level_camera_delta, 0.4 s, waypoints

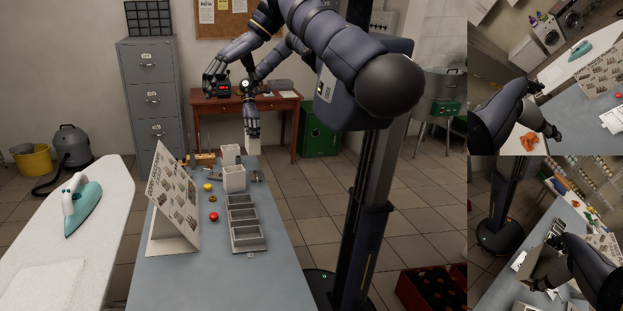R 87 572 1355, 0 100 1, 18 1 -98, 89, tips 16 -4 125, 21 100 125, 4 100 126, -13 100 121, -28 97 106. L -4 196 712, 0 100 0, 99 0 11, 96, tips 15 12 123, 21 -106 124, 4 -106 125, -13 -107 122, -28 -104 102. Base. Camera 807, -1 46 89, 100 2 0

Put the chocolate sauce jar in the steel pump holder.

R484490393500533500485t499537500i500477502m500491501r500494501l500500500 L500500500 B500500500
